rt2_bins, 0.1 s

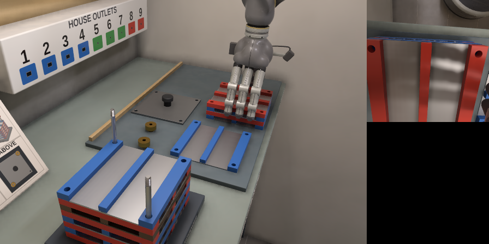R 576 -255 64, -1 2 -100, -25 97 2, 152, tips 0 -103 169, 30 99 173, 0 99 173, -30 99 174. Base. Camera 270 530 462, 47 -72 -51, -82 -57 4

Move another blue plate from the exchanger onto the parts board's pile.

0 128 128 128 128 128 128 0 128 129 129 128 128 128 128 128 128 128 128 128 128 128 128
